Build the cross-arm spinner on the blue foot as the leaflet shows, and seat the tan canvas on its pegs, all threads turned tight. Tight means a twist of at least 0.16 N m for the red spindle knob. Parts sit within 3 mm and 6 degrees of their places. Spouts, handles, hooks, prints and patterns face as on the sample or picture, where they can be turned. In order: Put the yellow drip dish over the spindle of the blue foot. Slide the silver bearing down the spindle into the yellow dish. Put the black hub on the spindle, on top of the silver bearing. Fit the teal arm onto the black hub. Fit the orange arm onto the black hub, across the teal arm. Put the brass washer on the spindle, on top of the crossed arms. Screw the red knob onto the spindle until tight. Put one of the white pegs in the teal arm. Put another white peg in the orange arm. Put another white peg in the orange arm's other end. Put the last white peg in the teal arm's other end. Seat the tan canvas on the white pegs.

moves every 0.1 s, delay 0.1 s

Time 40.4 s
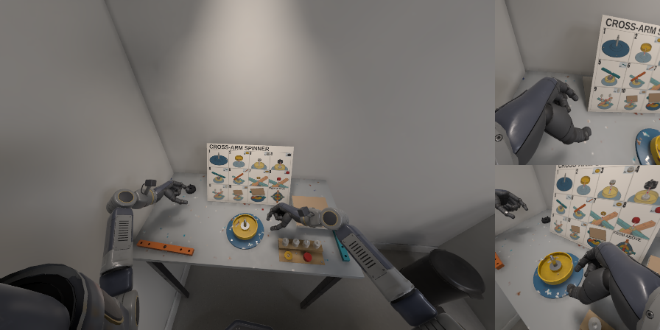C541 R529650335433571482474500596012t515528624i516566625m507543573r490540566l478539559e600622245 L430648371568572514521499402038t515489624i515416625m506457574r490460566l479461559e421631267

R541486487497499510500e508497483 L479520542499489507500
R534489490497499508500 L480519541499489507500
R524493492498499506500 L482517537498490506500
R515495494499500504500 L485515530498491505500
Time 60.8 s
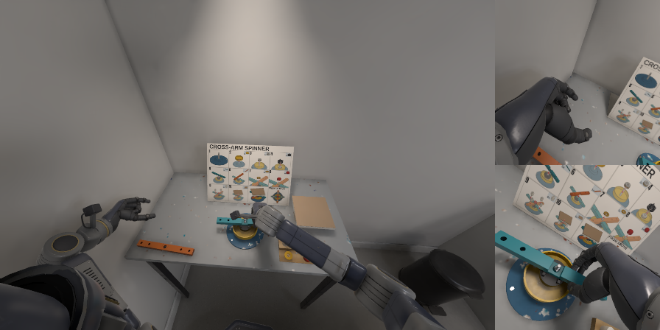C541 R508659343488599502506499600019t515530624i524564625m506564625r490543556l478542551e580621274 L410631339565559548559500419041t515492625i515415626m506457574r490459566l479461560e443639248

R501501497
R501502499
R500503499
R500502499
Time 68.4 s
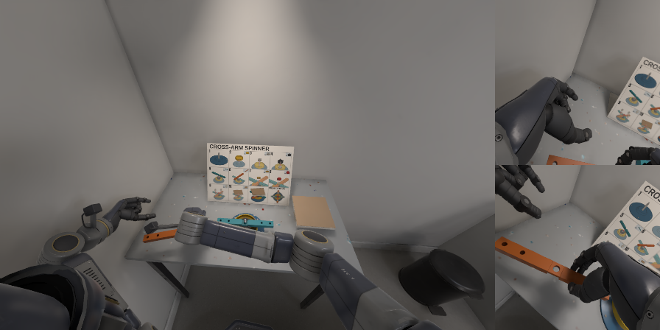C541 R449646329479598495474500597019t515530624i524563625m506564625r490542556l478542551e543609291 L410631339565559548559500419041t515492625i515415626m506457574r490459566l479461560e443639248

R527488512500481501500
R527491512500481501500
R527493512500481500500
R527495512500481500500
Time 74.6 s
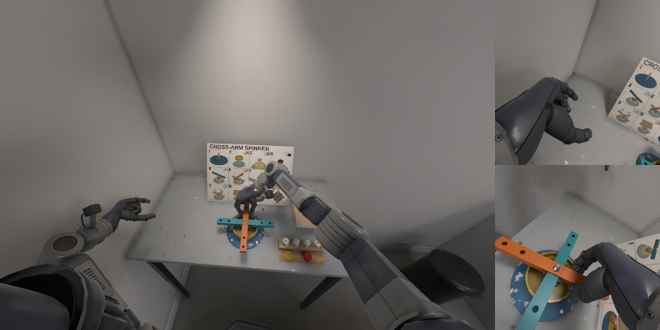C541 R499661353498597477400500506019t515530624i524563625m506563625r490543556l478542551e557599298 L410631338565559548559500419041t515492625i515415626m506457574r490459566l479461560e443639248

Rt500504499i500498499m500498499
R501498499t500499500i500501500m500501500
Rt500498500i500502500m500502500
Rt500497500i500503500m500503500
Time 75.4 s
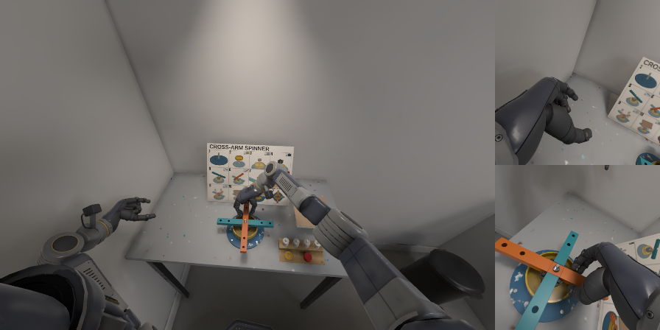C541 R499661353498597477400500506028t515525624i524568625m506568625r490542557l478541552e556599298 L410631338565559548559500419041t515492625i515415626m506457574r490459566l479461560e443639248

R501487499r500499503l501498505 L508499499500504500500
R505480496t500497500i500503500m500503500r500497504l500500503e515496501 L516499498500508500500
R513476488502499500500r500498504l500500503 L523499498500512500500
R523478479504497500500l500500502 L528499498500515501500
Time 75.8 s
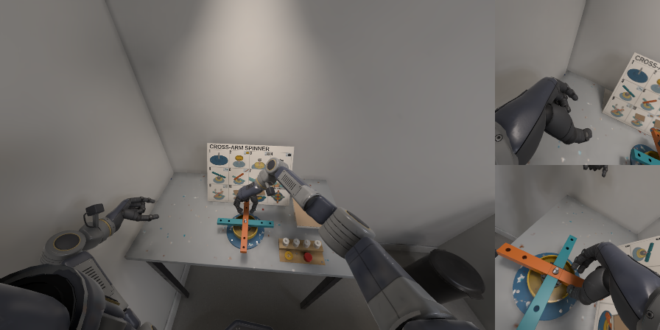C541 R501653352499598478400500506033t515523624i524571625m507571625r490539563l478540557e565599297 L416631338571559539549500413041t515492625i515415626m506457574r490459566l479461560e443639248

R531483470504496500500 L531498498500517500500
R535488466505496500500r500501501l501500501 L532498499500517500500
R536493464505496500500r500501501l501500501 L532499499500517500500
R536497464505496500500e536518466 L532500499500517500500
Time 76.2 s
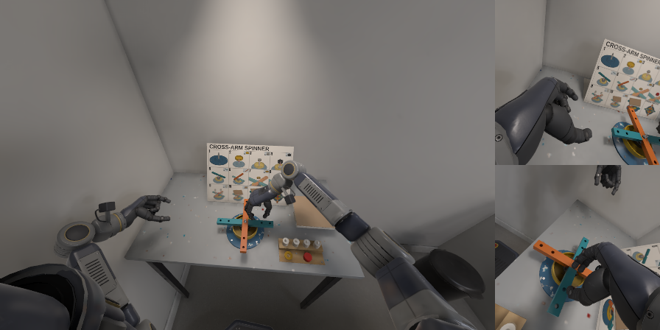C541 R515648338500599486400500500034t515522624i524571625m507572626r490540565l479540559e583608286 L430631337578559520525500403041t515492625i515415626m506457574r490459566l479461560e440639250

R536502464505496500500l500499501e532517464 L531500499500517500500e488498502
R536507465505495500500e526518460 L529499499500516500500
R535513466505495500500e519519458 L525499498501514500500
R532517469504496500500e513518458 L520499499501511500500
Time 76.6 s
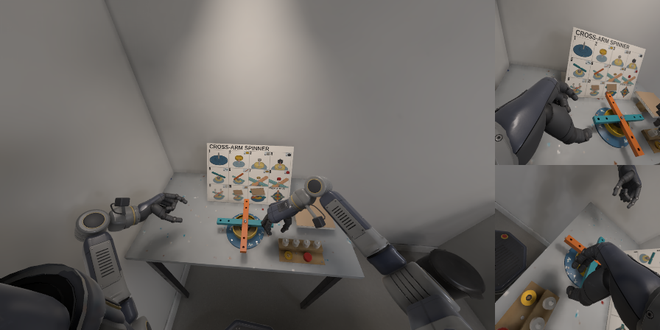C541 R531651324500600495400500494034t515522624i524571625m507572626r490540566l478539560e595616268 L443631336581559501501500400041t515492625i515415626m506457574r490459566l479461560e435638251

R527517474504497500500e508515463 L514499499500507500500
R521515480503497500500 L508499499500504500500
R514511486502498500500 L503500499
R508506492
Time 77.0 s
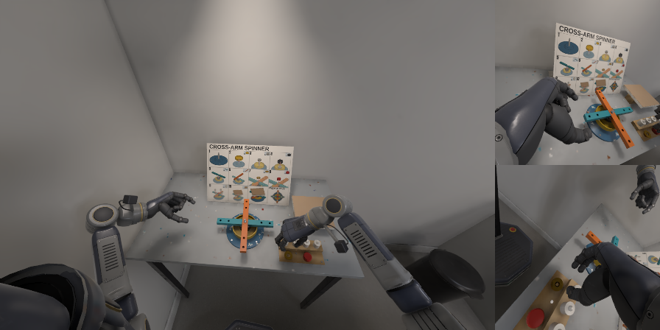C541 R541657315500600500400500490034t515522624i524571625m507572626r490540566l478539560e597622254 L447631336580559495493500400041t515492625i515415626m506457574r490459566l479461560e434637252

R503503496
hold
hold
R500499499
R500503499
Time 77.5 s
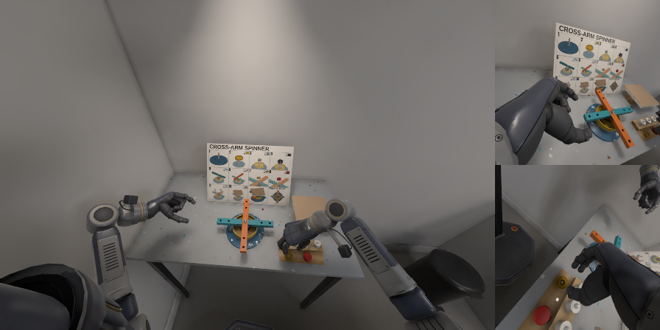C541 R542658314500600500400500490034t515522624i524571625m507572626r490540566l478539560e597622252 L447631336580559495493500400041t515492625i515415626m506457574r490459566l479461560e434637252

R500512500
R499522500
R498529500
R499528500
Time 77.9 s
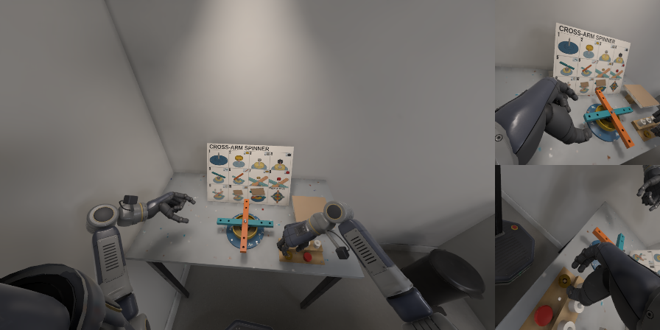C541 R541665315500600499400500490034t515522624i524571625m507572626r490540566l478539560e595624251 L447631336580559495493500400041t515492625i515415626m506457574r490459566l479461560e434637252

R500522500
R500514500t500505500i500495500m500494500
R500506499
R500501499t500505500i500494500m500494500
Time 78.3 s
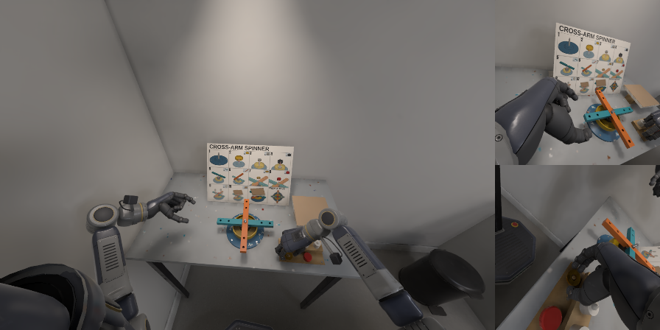C541 R541674315500600499400500490029t515525624i524569626m507569626r490540566l478539560e593626250 L447631336580559495493500400041t515492625i515415626m506457574r490459566l479461560e434637252

R500500499t500499500i500494500m500499500
Rt501503499i499498499m500498499
Rt501509498i499498499m500496498r500500499l501500499
Rt501513497i499497499m500495498r500500497l501500497
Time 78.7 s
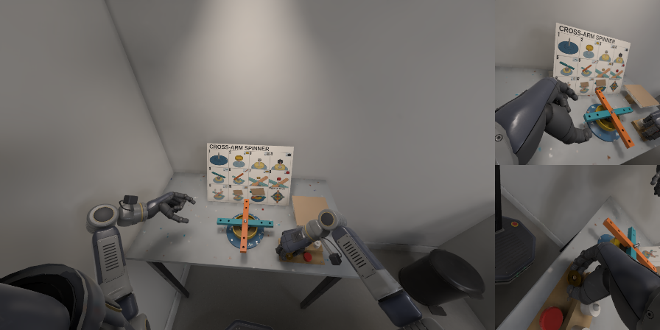C541 R541674315500600500400500490026t515525624i524566625m507566625r490540566l478539560e593626250 L447631336580559495493500400041t515492625i515415626m506457574r490459566l479461560e434637252

Rt501511498
Ri499495499r500500497l501500497
Rr500500497l501501497
R499500499i499494498m499495498
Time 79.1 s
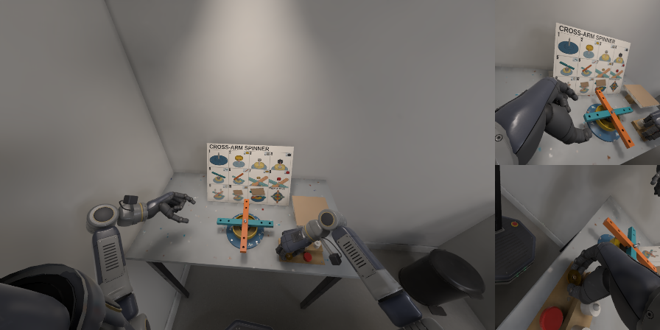C541 R541674315500600500400500490024t515527624i524566626m507566625r490540562l479539556e593626250 L447631336580559495493500400041t515492625i515415626m506457574r490459566l479461560e434637252

Rt501511497r500500497l500500498
Rl500500498
Rr500501497l500500498
R500499499l500501498
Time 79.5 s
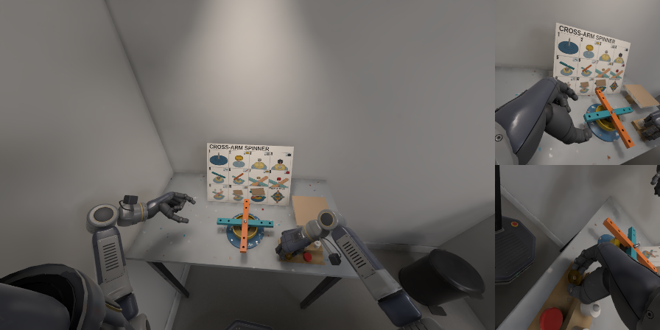C541 R541674315500600500400500490024t515527624i524566625m506565625r490540558l479540553e593626250 L447631336580559495493500400041t515492625i515415626m506457574r490459566l479461560e434637252

R499492498e504497502
R496484497500502500500e505497500
R489474492500507500500t500511498r500501499l500501499
R481465487500511500500
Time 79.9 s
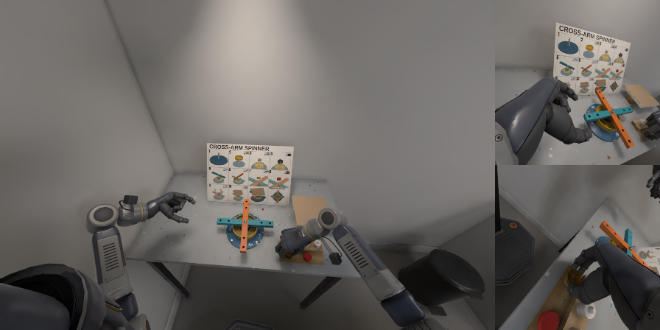C541 R538668313500600500400500495024t515527624i524566625m506565625r490541557l478541551e594626249 L447631336580559495493500400041t515492625i515415626m506457574r490459566l479461560e434637252

R475461488500515500500
R472463493500517500500t501512497r499502499
R471470503500518500500t501513496i499494498m500494498
R471479513500519500500
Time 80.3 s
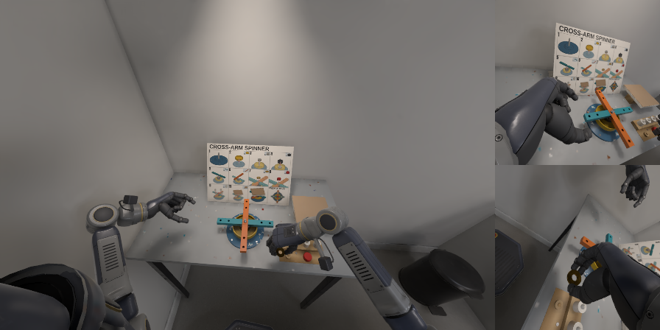C541 R527652312500600500402500520024t514527624i524566625m506565625r490543556l478542551e591628249 L447631336581559495493500400041t515492625i515415626m506457574r490459566l479461560e434637252

R472487521500519501500i499493498
R473492526500519501500
R473496530500519500500t501513497e491492531
R472498532500519500500
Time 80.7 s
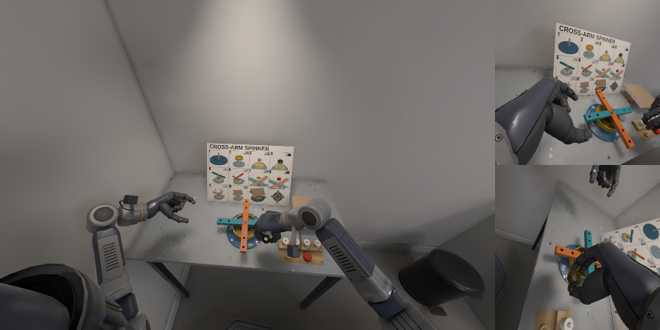C541 R514648323500600499412501547023t514527624i524566625m506565625r490543556l478542551e587625261 L447631336580559495493500400041t515492625i515415626m506457574r490459566l479461560e434637252

R473500533500518500500
R474502533501518501500
R477504530501517500500
R481507526501514500500
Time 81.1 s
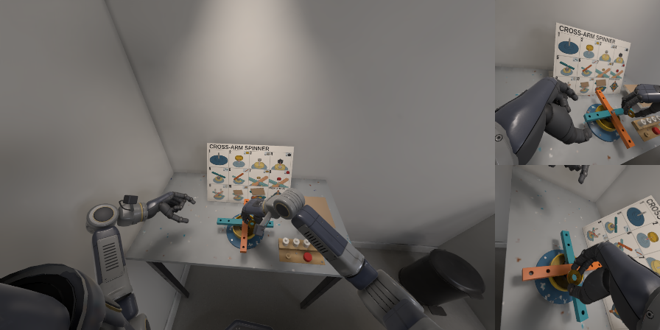C541 R502649337500600499427501569023t514527624i524566625m506565625r490543556l478542551e579622273 L447631336580559495493500400041t515492625i515415626m506457574r490459566l479461560e434637252

R487510518501510500500
R494511510501506500500
R499507503
R501502500
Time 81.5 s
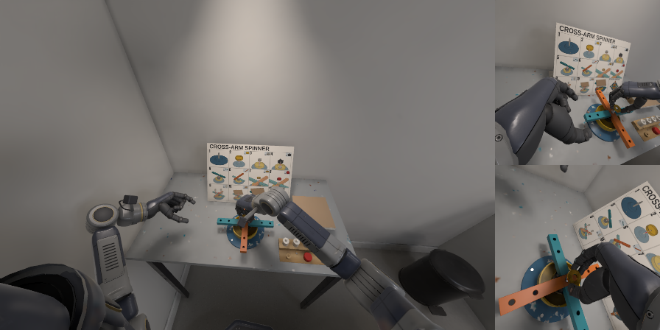C541 R498653343500600500435500576023t514527624i524566625m506565625r490543556l478542551e575621276 L447631336581559495493500400041t515492625i515415626m506457574r490459566l479461560e434637252

hold
R501500499
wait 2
R500502499
R500505499500500499500
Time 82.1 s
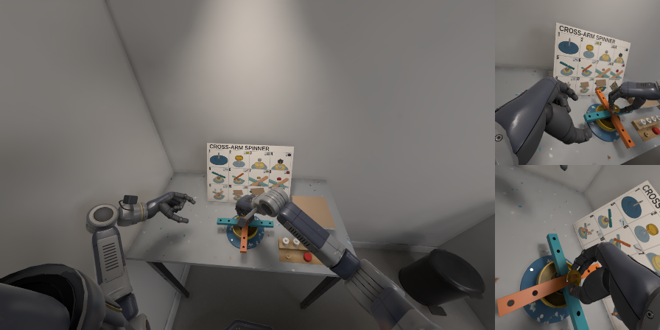C541 R498653343500600500435500576023t514527624i524566625m506565625r490543556l478542551e575621276 L447631336581559495493500400041t515492625i515415626m506457574r490459566l479461560e434637252

R500508499
R500509499
R500509499
R501508498
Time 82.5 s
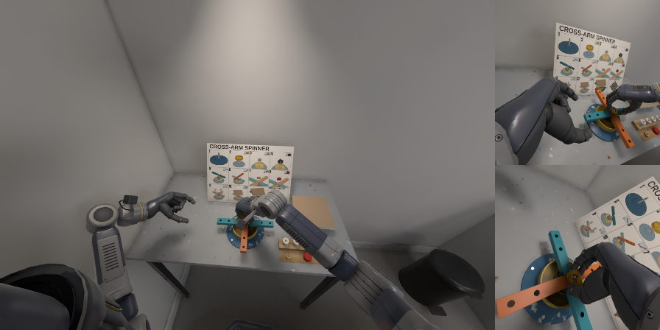C541 R498657343501600500435501576023t514527624i524566625m506565625r490543556l478542551e574622275 L447631336581559495493500400041t515492625i515415626m506457574r490459566l479461560e434637252

R501504498
R501502499
R501502499
hold
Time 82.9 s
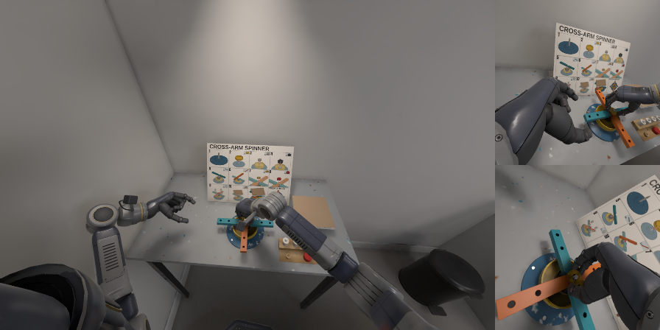C541 R498658343500600500435500576023t514527624i524566625m506565625r490543556l478542551e574623275 L447631336581559495493500400041t515492625i515415626m506457574r490459566l479461560e434637252

Rt500510497i499495499m500496499
Rt500504500i500498500m500499500
R501501499t500499500i500501500m500501500
Rt500498500i500502500m500502500
Rt500497500i500504500m500504500
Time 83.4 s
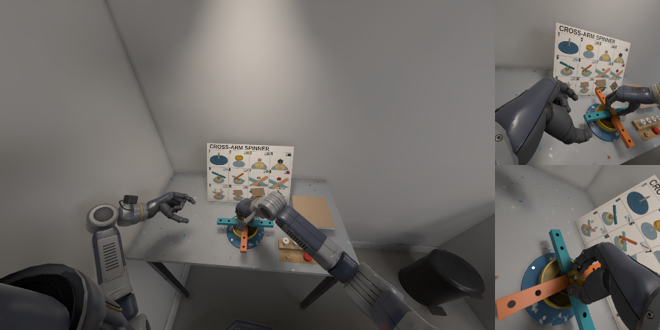C541 R498658343500600500435500576027t514524624i524566625m506566625r490543556l478542551e574623275 L447631336581559495493500400041t515492625i515415626m506457574r490459566l479461560e434637252

hold
Ri500504500
R501499499
R501492499i500504501m500502501
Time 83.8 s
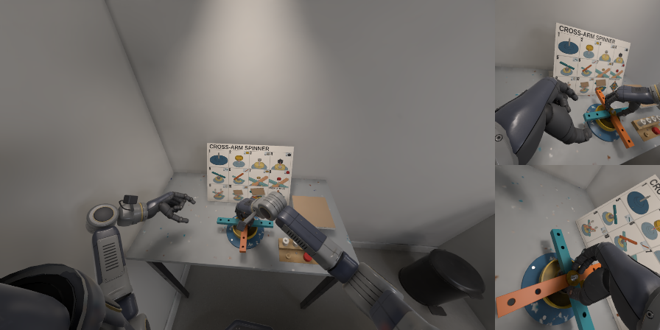C541 R498658343501600500435501576031t514523624i524569624m506568625r490543556l478542551e574623275 L447631336581559495493500400041t515492625i515415626m506457574r490459566l479461560e434637252

R502483498i500503501m500503501e504493507
R508478495500497500500t501499500i500500501m500502500r500498504l500499503
R518479490500494500500r500499503
R531487484500489500500i500499500r500498507l501498506
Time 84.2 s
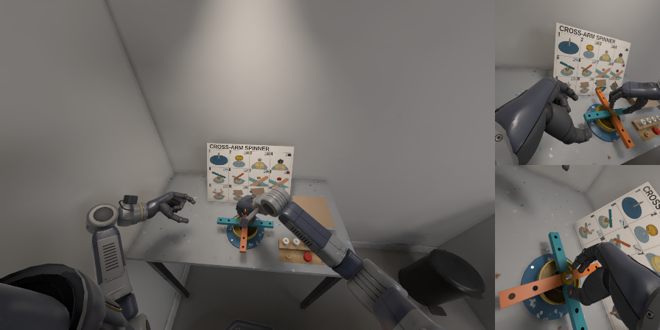C541 R502650341501600500431500573034t514522624i524571626m506571625r490542559l478541553e578621275 L447631336581559495493500400041t515492625i515415626m506457574r490459566l479461560e434637252

R541495479500485500500r500500504
R545499478500484500500i500501500r500500504l500500503
R546500477499484500500r500500502l500500502
R546501477499483500500r500500502e521502473
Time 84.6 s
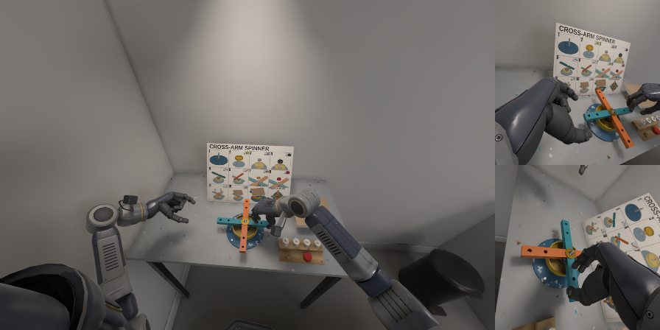C541 R520649332501600500417500555034t514522624i524571625m506571625r490541564l478540558e588624263 L447631336581559495493500400041t515492625i515415626m506457574r490459566l479461560e434637252

R545503478499483500500e520500474
R545506478499483500500r500499501l501500501e516500475
R545508477499483500500r500499501e513500477
R544510478499484500500e512500478
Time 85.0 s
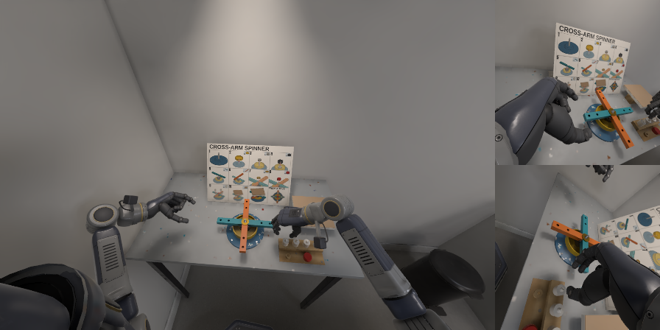C541 R540651323500600500405500532034t514522624i524572625m506571625r490540565l479539559e595625251 L447631336581559495493500400041t515492625i515415626m506457574r490459566l479461560e434637252

R542513479499485500500r500500501e510499481
R537514482499487500500e508498485
R531513485500489500500e507497489
R522510489500492500500
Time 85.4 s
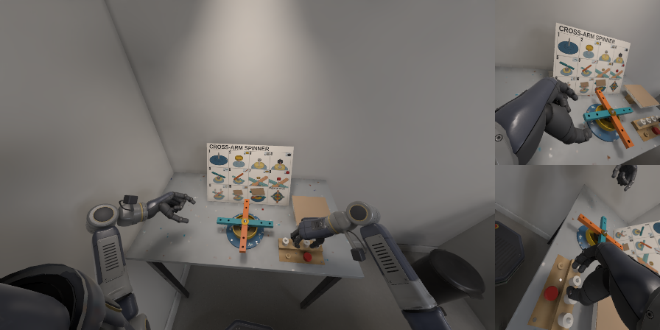C541 R556657315499600500401499512035t514522624i524572626m506571625r490540566l479539559e598624243 L447631336580559495493500400041t515492625i515415626m506457574r490459566l479461560e434637252

R514506492499495500500
R507503496499497499500
hold
hold
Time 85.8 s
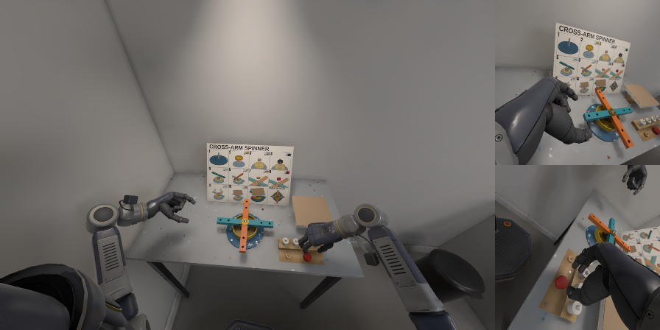C541 R560659314500600500400500507035t514522624i524572626m506571625r490540566l479539559e599624242 L447631336580559495493500400041t515492625i515415626m506457574r490459566l479461560e434637252

hold
R499509499
R499519499
R499526500
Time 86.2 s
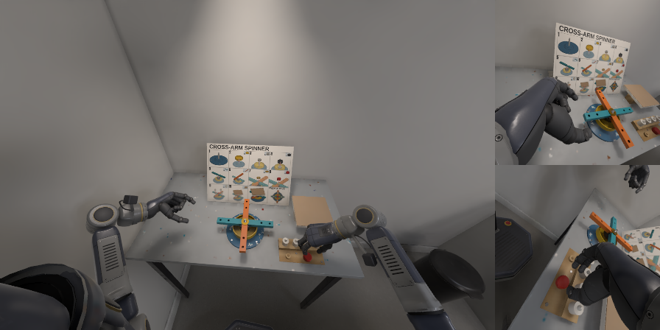C541 R560663314500600500400500507035t514522624i524572626m506571625r490540566l479539559e598625242 L447631336580559495493500400041t515492625i515415626m506457574r490459566l479461560e434637252

R498530500
R498525500
R500517499t501505500i500495500m501496500
R500509499
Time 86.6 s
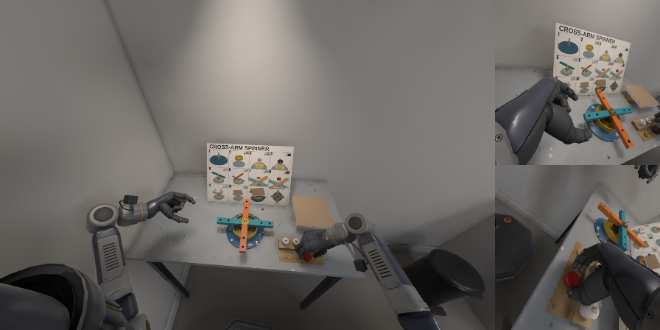C541 R560674314500600499400500507033t515523624i524571626m506570625r490540566l479539559e595627241 L447631336580559495493500400041t515492625i515415626m506457574r490459566l479461560e434637252

R500503499t500505500i500494500m500496500
Rt500499500i500494500m500495500
Rt500505499i500497499m500498499
Rt502518495i499493497m500494497r500500498l500500498
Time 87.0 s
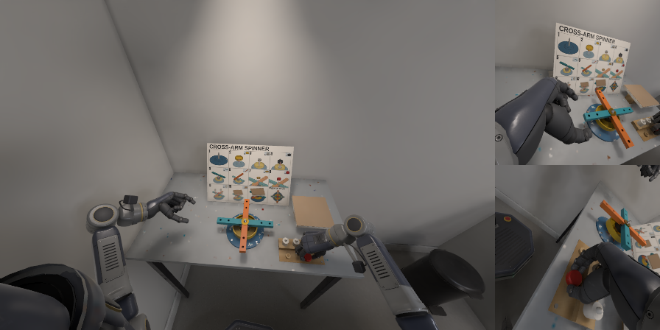C541 R560675314500600499400500507026t515524625i524565626m507566625r490540566l479539559e594627241 L447631336580559495493500400041t515492625i515415626m506457574r490459566l479461560e434637252

Rt503529490i498490496m499490495r500500497
R500498499t502522493i499491497m499492497r500500497l501500497
R499491499t502519494r500500497
R496482497500498500500m500491497r500500497l501501498
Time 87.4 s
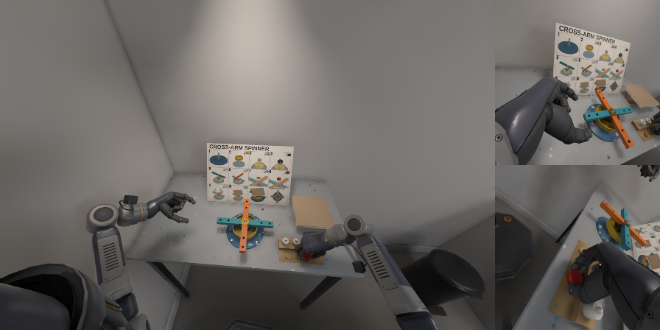C541 R559673314500600500400500507023t515528624i524565625m506567625r490540563l479539556e594627241 L447631336580559495493500400041t515492625i515415626m506457574r490459566l479461560e434637252

R484474492500493500500r500500497l500500498e507494506
R473468488500488500500r500500497l500500498
R466466486500484500500
R463467487500483500500t502522493i498489497m500489496r500501497l500501498
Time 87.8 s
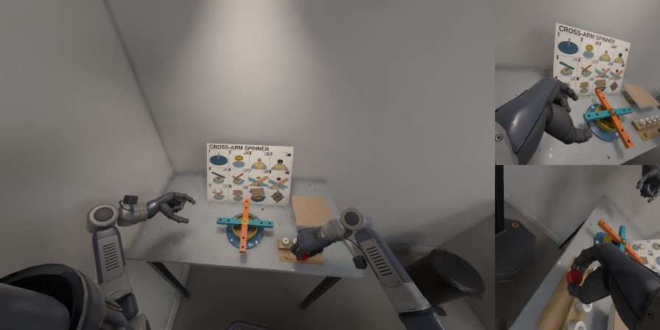C541 R549660310500600500400500490023t515528624i524565625m506567625r490540559l479540554e597625245 L447631336580559495493500400041t515492625i515415626m506457574r490459566l479461560e434637252

R461472493500482500500t502520493i498490497m500490496l500501498
R460479500499481501500t502519495m499491497r500501498l500501498
R461487507499481501500t502519494m499491497r500501499
R462494513500482500500t502522493i498489497m499489496r500501499l500501499
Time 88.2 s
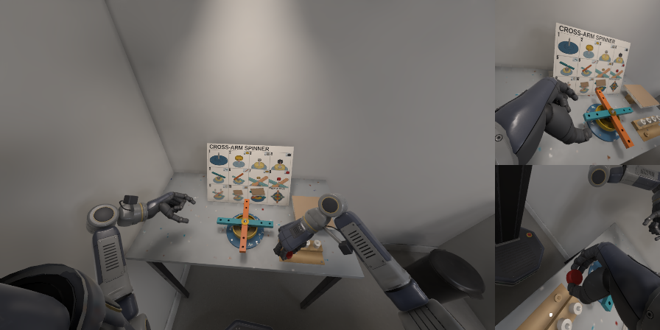C541 R532651309501600499407500463023t515528624i524565625m506567625r490541557l478541552e595619262 L447631336580559495493500400041t515492625i515415626m506457574r490459566l479461560e434637252

R463498519500482500500t503525491i498488496m500488495r500501499e481479549
R464500524500482501500t503527490i498486496m500487495r500501499e475477549
R466501529501483501500e468476547
R468501531501484501500
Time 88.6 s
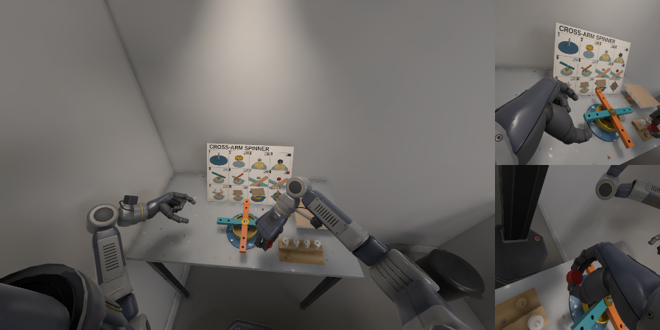C541 R518651318501600499419500441023t515528624i524565625m506567625r490542556l478542551e588612279 L447631336580559495493500400041t515492625i515415626m506457574r490459566l479461560e434637252

R470500532501485500500
R473501533501486500500
R477501531500488500500
R480501528500489500500
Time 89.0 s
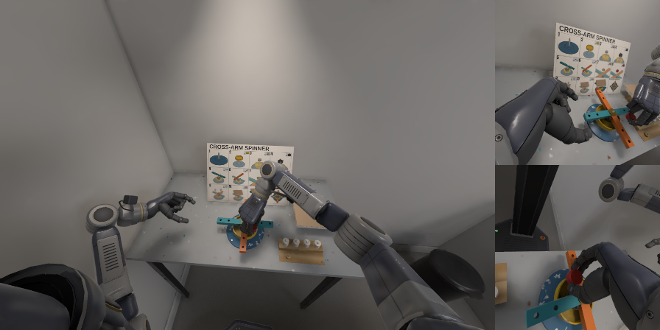C541 R504651335501600499436500423023t515529624i524565625m506567625r490543556l478542551e563597298 L447631336580559495493500400041t515492625i515415626m506457574r490459566l479461560e434637252

R485501522501492500500
R491500515501494500500
R496500508t503525491i498487496
Rt502518494i498491497m499491497
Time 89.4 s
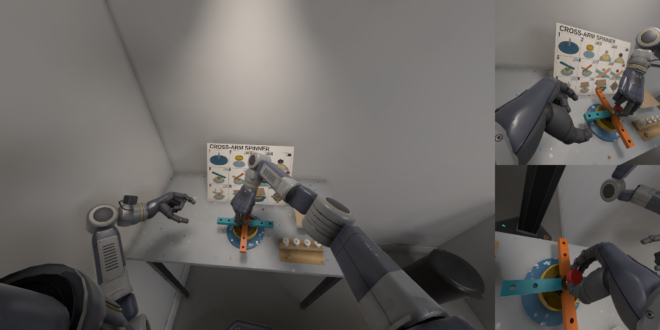C541 R498651342501600499444500417023t515528624i524565625m506567625r490543556l478542551e546589302 L447631336581559495493500400041t515492625i515415626m506457574r490459566l479461560e435637251

hold
hold
Rm500491497 L501499499
hold
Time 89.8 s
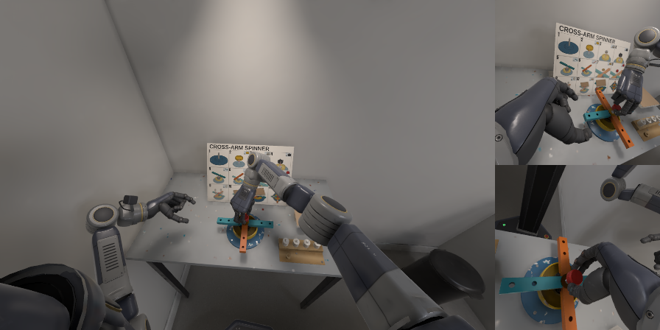C541 R498652343501600499444500417023t515528624i523566625m506567625r490543556l478542551e545589302 L447631336581559495493500400041t515492625i515415626m506457574r490459566l479461560e434637252

R501499498
R502499497
hold
hold
hold
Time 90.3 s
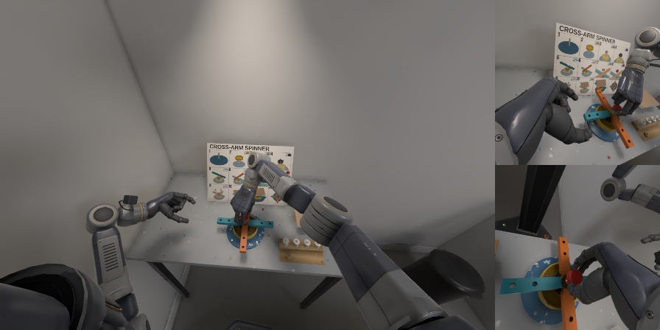C541 R499651342501600499443500418023t515528624i523566625m506567625r490543556l478542551e547589302 L447631336581559495493500400041t515492625i515415626m506457574r490459566l479461560e434637252

R500502499
R500505500
R501507500
R501509499
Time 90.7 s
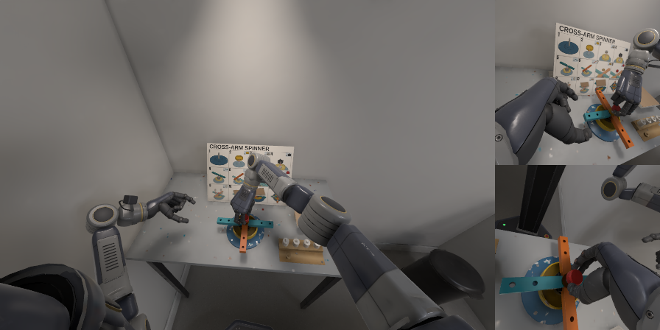C541 R499653343501600499443500418023t515528624i523566625m506567625r490543556l478542551e544589302 L447631336581559495493500400041t515492625i515415626m506457574r490459566l479461560e434637252

R501506498
hold
Rt502522493i499489497m500490496
Rt502519495i499490498m500491497
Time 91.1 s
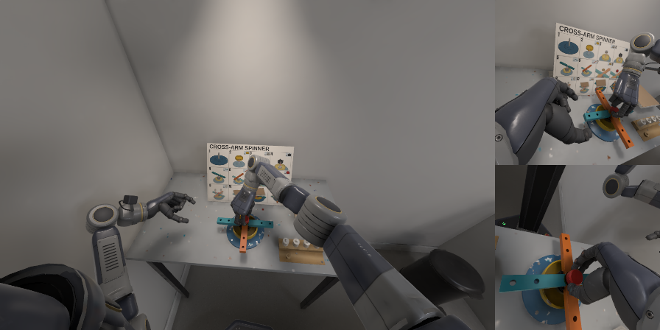C541 R499655343501600499443500418023t515528624i523565625m506567624r490543556l478542551e542589301 L447631336581559495493500400041t515492625i515415626m506457574r490459566l479461560e434637252

R501500498500501500500t502517495i499491498m500492497
R501500498501507501500
R501501499501516501500
R501501499500528500500t502518494e543521493
R501501499500537500500
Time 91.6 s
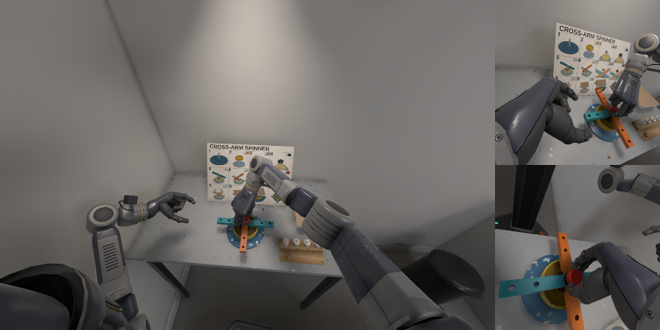C541 R498655343501600500430500428023t515528624i524565625m506567625r490543556l478542551e555595300 L447631336581559495493500400041t515492625i515415626m506457574r490459566l479461560e434638252

R501501499500542501500t501517495
R501500499500546501500
R501500499501549500500e539526472
R501501500501550500500t502516496i499492498m500492498
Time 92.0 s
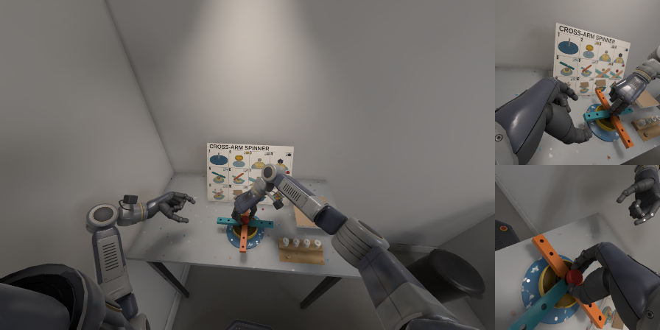C541 R498655343501600499401500485023t514528624i524565625m506567625r490543556l478542551e574607290 L447631336581559495493500400041t515492625i515415626m506457574r490459566l479461560e434637252

R502501500500549500500
R502500500500547500500m500493498
R501501500501547500500t502515496
R502501500501547500500i498492497m499492497
